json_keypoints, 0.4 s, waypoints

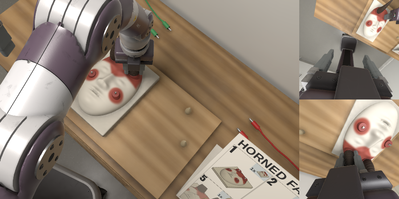R 532 -186 100, 0 0 -100, -40 92 0, 30. L 348 39 365, 0 0 -100, 0 -100 0, 94. Base. Camera 194 -343 857, 34 10 -94, 42 -91 6
{"right": {"points": [532.0, -186.6, 219.8, 541.7, -209.3, 99.7, 521.7, -163.2, 99.9]}, "left": {"points": [348.3, 38.9, 484.5, 348.1, -18.1, 364.5, 348.1, 95.9, 364.6]}, "base": [0.0, 0.0, 0.000]}

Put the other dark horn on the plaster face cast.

{"right": {"points": [533.4, -187.0, 220.2, 543.5, -231.1, 100.1, 522.8, -142.2, 100.4]}, "left": {"points": [348.7, 38.6, 484.3, 348.5, -18.2, 364.3, 348.5, 95.8, 364.4]}, "base": [0.2, -0.1, 0.000]}
